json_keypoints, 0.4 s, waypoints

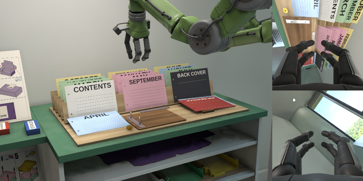R 404 -345 1222, -21 -83 52, -65 -28 -71, 20, tips 18 -18 147, 18 18 147, -18 18 147, -18 -18 147. L 443 278 1069, 32 -13 -94, 95 5 32, 17, tips 18 17 147, 18 -17 146, -18 -17 147, -18 17 146. Base. Camera -642 802 1257, 87 -42 -25, -44 -90 -3
{"right": {"points": [428.8, -244.9, 1160.6, 417.0, -339.1, 1236.6, 391.1, -350.2, 1208.3], "thumb": [18.4, -17.8, 146.7], "index": [18.4, 18.2, 146.8], "middle": [-18.4, 17.9, 146.6], "ring": [-18.4, -17.9, 146.6]}, "left": {"points": [404.0, 293.3, 1181.8, 460.6, 278.7, 1075.3, 425.1, 276.9, 1063.3], "thumb": [18.4, 16.7, 146.7], "index": [18.4, -16.8, 146.5], "middle": [-18.4, -16.8, 146.5], "ring": [-18.4, 16.8, 146.5]}, "base": [0.0, 0.0, 0.000]}

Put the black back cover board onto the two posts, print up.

{"right": {"points": [419.1, -212.5, 1147.3, 441.1, -232.2, 1265.4, 406.2, -251.3, 1261.9], "index": [18.4, 17.8, 147.1], "middle": [-18.4, 18.1, 146.7], "ring": [-18.4, -18.1, 146.7]}, "left": {"points": [403.3, 292.8, 1182.1, 460.2, 278.2, 1075.8, 424.4, 276.4, 1063.6], "thumb": [18.4, 16.8, 146.7], "index": [18.4, -17.0, 147.0], "middle": [-18.4, -17.0, 147.0], "ring": [-18.4, 17.0, 147.0]}, "base": [0.1, -0.1, 0.000]}
